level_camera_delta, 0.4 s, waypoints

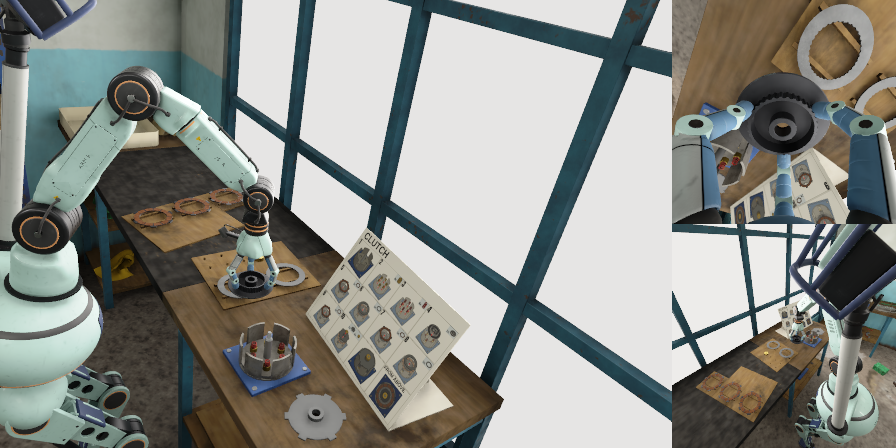R -106 804 1118, -1 100 1, 76 0 65, 75, tips 0 -47 146, 38 22 146, -40 22 146. Base. Camera 922, 7 48 88, 99 -15 0

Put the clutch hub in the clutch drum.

R560480347499510500485t500509499i489494498m511493498 B500500500
